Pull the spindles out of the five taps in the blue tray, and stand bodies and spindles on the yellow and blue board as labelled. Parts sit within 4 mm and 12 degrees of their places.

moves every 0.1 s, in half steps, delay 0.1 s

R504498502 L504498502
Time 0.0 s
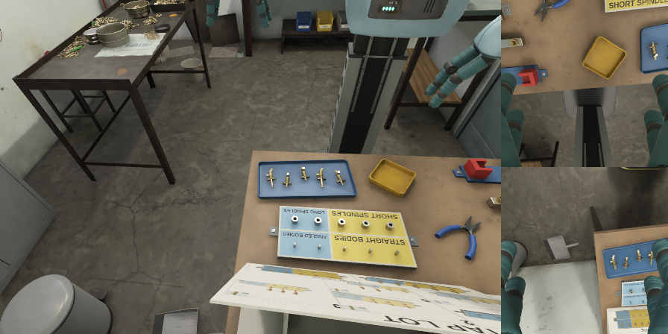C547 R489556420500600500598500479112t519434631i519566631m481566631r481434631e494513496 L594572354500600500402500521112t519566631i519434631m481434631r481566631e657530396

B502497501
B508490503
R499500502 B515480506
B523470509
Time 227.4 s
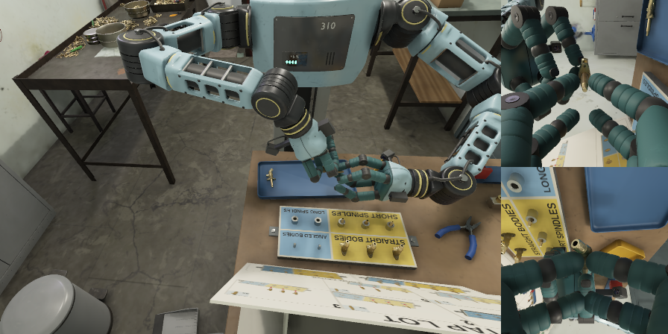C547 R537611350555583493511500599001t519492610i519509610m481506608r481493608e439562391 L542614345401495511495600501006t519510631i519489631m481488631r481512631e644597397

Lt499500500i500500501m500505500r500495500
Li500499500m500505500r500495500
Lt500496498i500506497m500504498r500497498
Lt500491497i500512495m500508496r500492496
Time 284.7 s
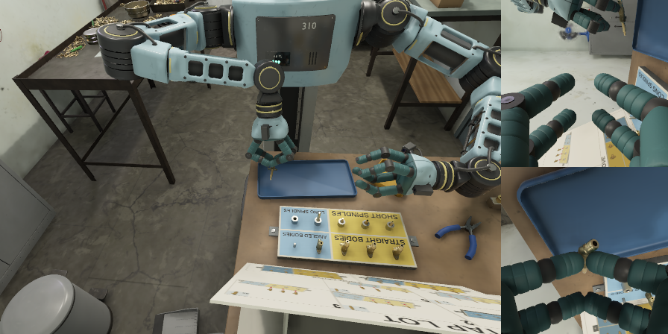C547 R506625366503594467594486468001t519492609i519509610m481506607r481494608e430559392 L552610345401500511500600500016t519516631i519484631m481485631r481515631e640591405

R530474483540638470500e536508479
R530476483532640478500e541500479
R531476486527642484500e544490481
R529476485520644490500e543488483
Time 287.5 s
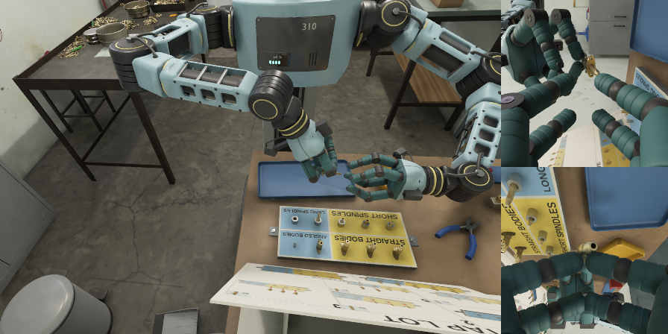C547 R536611350557582493511500599001t519492609i519509609m481506607r481494608e435564388 L548613344401500511500600500016t519516631i519484631m481485631r481515631e638593404

R497498503499500493500 L499498502503498499500
R497496503500502487500 L499500502
R496494505498502477500 L499500502504498500500
R496492505495502467500 L499500502504500500500
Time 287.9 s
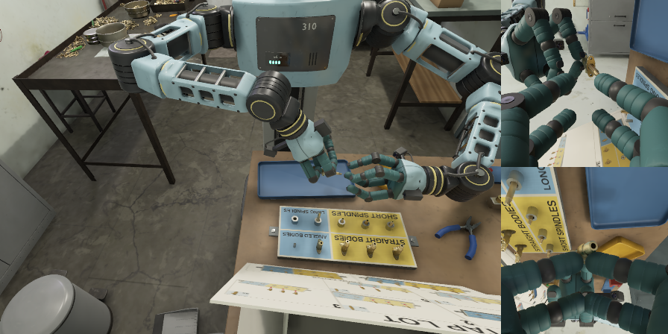C547 R536611350560580493512500599001t519492609i519509609m481506607r481494608e434565388 L548613344401500511500600501016t519516631i519484631m481485631r481515631e638593404

R494492504495502467500
R494494504496502471500
R495496502498502481500e479512512
hold
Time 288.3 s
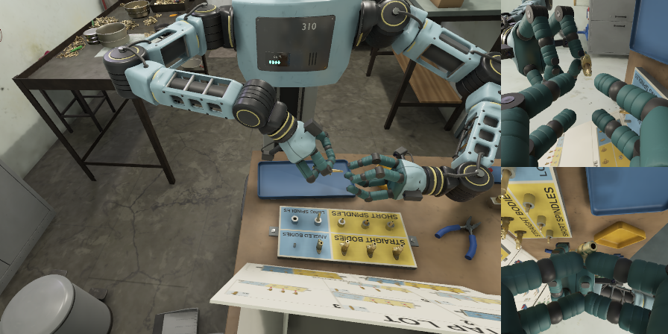C547 R536609350572569490513500599001t519492609i519509609m481506607r481494608e428570391 L548613344401500511500600503016t519516631i519484631m481485631r481515631e638593404

hold
hold
hold
hold
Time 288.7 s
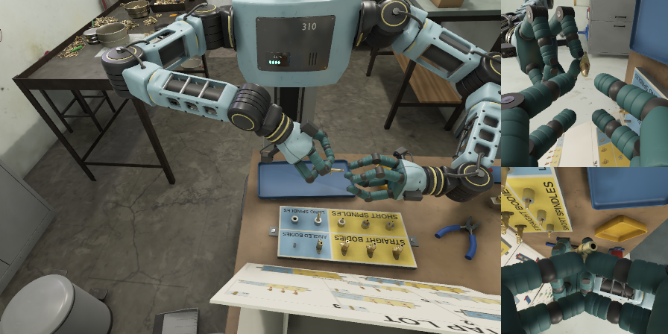C547 R536609350575566490513500599001t519492609i519509609m481506607r481494608e427570392 L548613344401500511500600503016t519516631i519484631m481485631r481515631e638593404

R498498504 L489500506502498501500
L479502508504496502500
L472502509504496502500
L471502506
Rt500505497i500493495 L473500505502498501500
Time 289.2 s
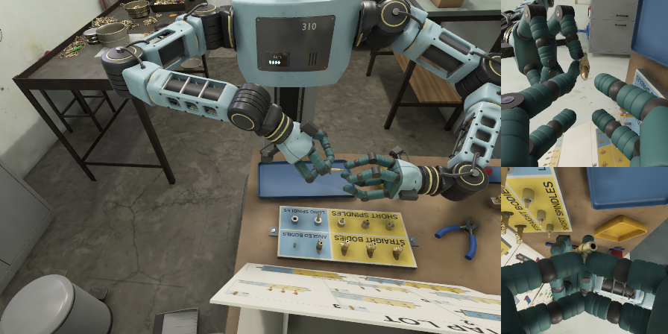C547 R536609351575566490513500599001t519492609i519509609m481506607r481494608e427570392 L546613345400499509500600504016t519516631i519484631m481485631r481515631e638593404

L476500504
hold
hold
hold
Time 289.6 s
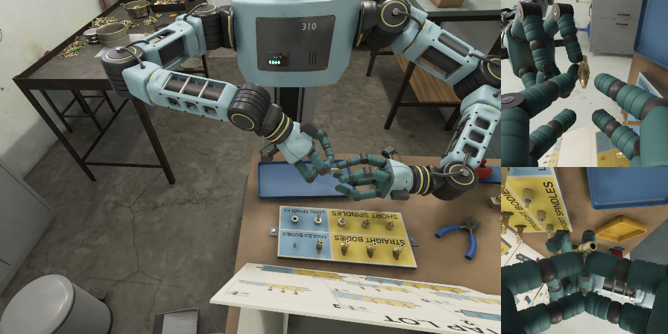C547 R536609351575566490513500599001t519492610i519509609m481506607r481494608e427570392 L542613345400499509499600505016t519516631i519484631m481485631r481515631e637594403

hold
Lt500494500i500506500m500504501r500496501
hold
Lt500494500m500504500r500496500
Lt500494500i500506500m500506500r500494500
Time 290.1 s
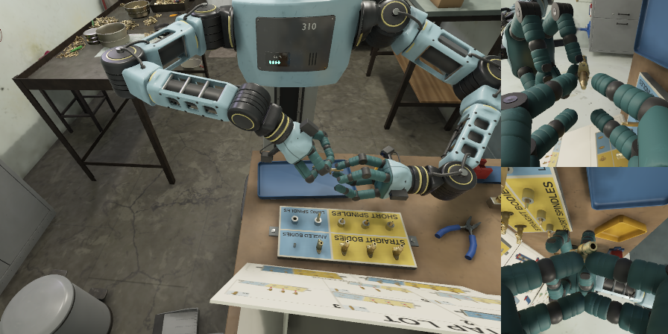C547 R536609351575566490513500599001t519492610i519509609m481506607r481494608e427570392 L542613345400499508499600505008t519512631i519487631m481487631r481513631e637595403

Lt500494500i500506500m500506500r500494500
Lt500499500i500501500
Lt500497499i500504499m500501500r500499500
L497498503t500494497i500510496m500506497r500495497
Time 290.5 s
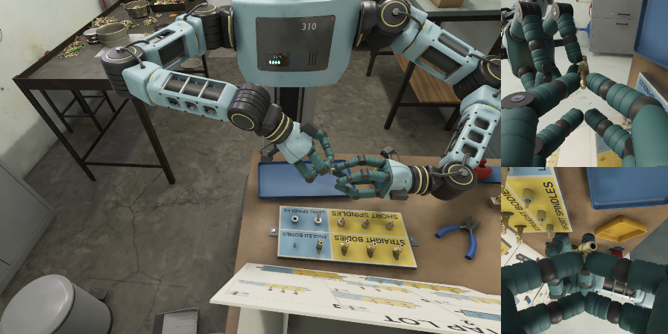C547 R536609351575566490513500599001t519492610i519509609m481506607r481494608e427570392 L542613345400499508499600505003t519509632i519489633m481492632r481507632e637594403

Lt500490495i500515493m500511494r500489494
Lt500488494i500518491m500514492r500486492
Lt500489495m500513493r500487493
Lm500512494r500488494
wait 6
Rt500506496i501493496
hold
hold
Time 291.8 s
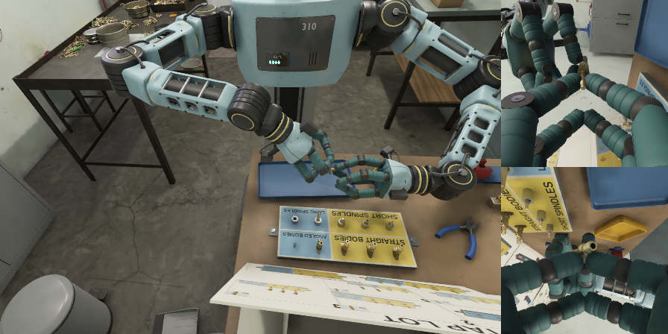C547 R536609351575566490513500599001t519492610i519509609m481506608r481494608e427570392 L542613345400499508499600505000t519507631i519491632m481494630r481505630e637595403

Rt500503498i500496498m500498499r500502499
Rt500499500i500500499m500499500r500499500
Rt500497500i500502500m500502500r500498500
Rt500495500i500505500m500504500r500496500
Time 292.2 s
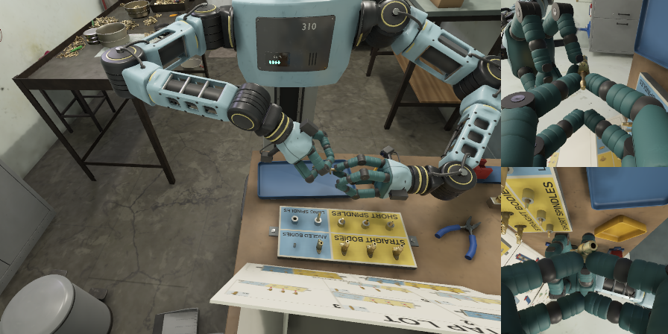C547 R536609351575566490513500599001t519491610i519509609m481506608r481493608e427570392 L542613345400499509499600505000t519507631i519491632m481494630r481505630e637595403

Rt500490500i500511500m500511500r500490500
Ri500509500m500511501r500490501
hold
Rr500495501
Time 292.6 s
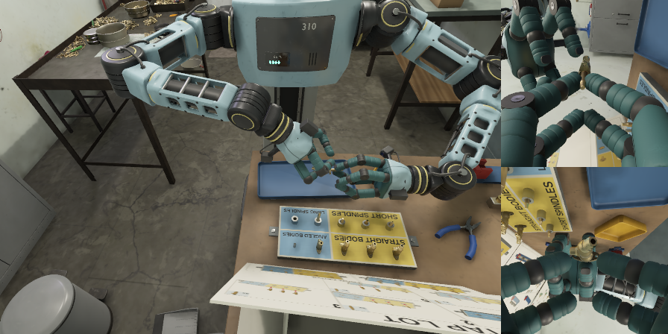C547 R536609351575566490513500599019t519482610i519518609m481515609r481484609e427570392 L542613345400499508499600505000t519507631i519491632m481494630r481505630e637595403

Rt500499499
Rm500501500
Rm500501500
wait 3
R497496503
R489490504
R478480505
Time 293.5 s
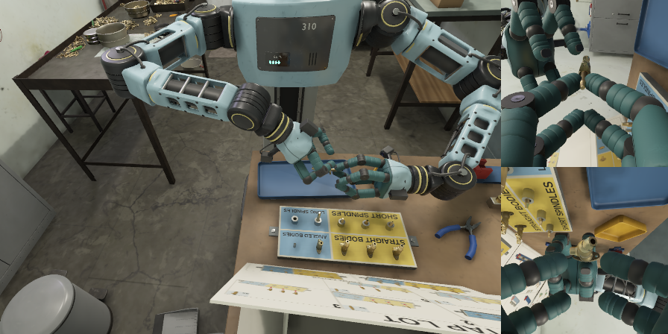C547 R536609351575566490513500599022t519481609i519519609m481519609r481481609e427570392 L542613345400499508499600505000t519507631i519491632m481494630r481505630e637595403

R464468507
R456462508
R458462509
R468472507
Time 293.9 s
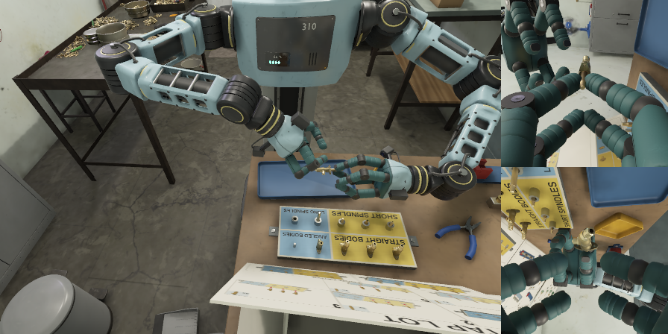C547 R530605351575566489514500599022t519481609i519519609m481519609r481481609e423569395 L542613345400499508499600505000t519507631i519491632m481494630r481505630e637595403

R480482504
hold
hold
hold
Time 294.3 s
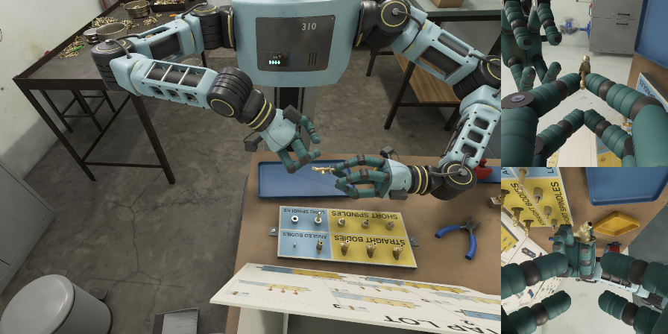C547 R527602352575566490513500599022t519481609i519519609m481519609r481481609e421568397 L542613345400499508499600505000t519507631i519491632m481494630r481505630e637595403

hold
Rt500498503i500502503m500502503r500498503
Rt500489513i500511513m500511513r500489513
Rt500474521i500529521m500529521r500471521
Rt500463519i500540519m500540519r500460519
Rt500465510i500536511m500536511r500464511
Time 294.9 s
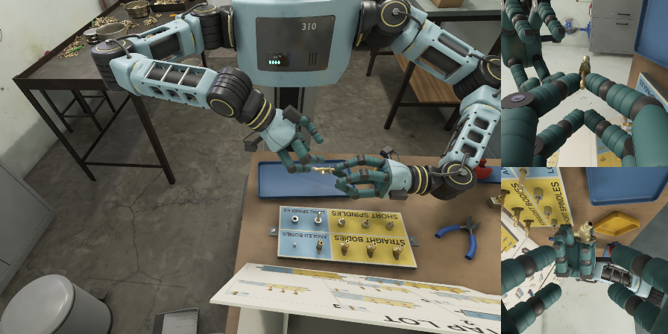C547 R527602352575566490513500599055t519464626i519535625m481535625r481465625e421568397 L542613345400499508499600505000t519507631i519491632m481494630r481505630e637595403

Ri500521503m500521503r500479503
Rt500490499i500512499m500512499r500488499
Rm500505499 Lt500491496i500518491m500511494r500489494
Rm500503500 Lm500510494r500490494
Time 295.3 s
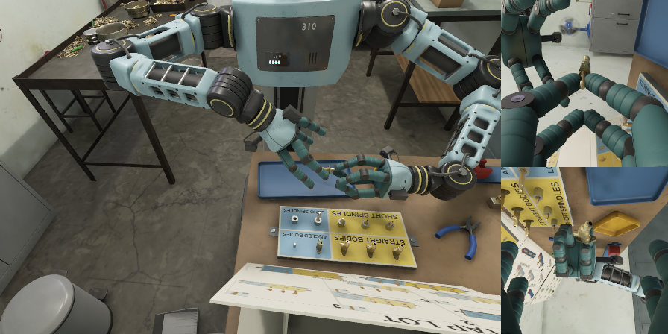C547 R527602352575566490513500599112t519435631i519564631m481564631r481436631e421568397 L542613345400499508499600505000t519507631i519491632m481494630r481505630e637595403

R498500504495494502500t500512500i500488500m500487500r500512500 Lm500511494r500489494
R497500503482484505500m500487500 Lm500510494r500490494
R494498504464468510500t500512500i500488500m500488500r500512500 Lm500511495r500489495
R491498505445448514500t500511500i500489500m500489500r500511500
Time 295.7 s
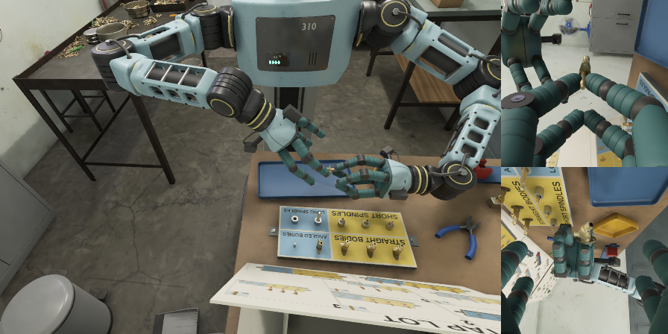C547 R527602352574566490509505599094t519445631i519555631m481555631r481445631e421568397 L542613345400499508499600505000t519507631i519491632m481494630r481505630e637595403

R489498504428432517500t500511500i500489500m500488500r500511500
R488498503418420519500t500511500i500489500m500488500r500511500
R488498503415414522500t500511500i500489500m500489500r500511500
R488498503415412522500t500511500i500489500m500489500r500511500
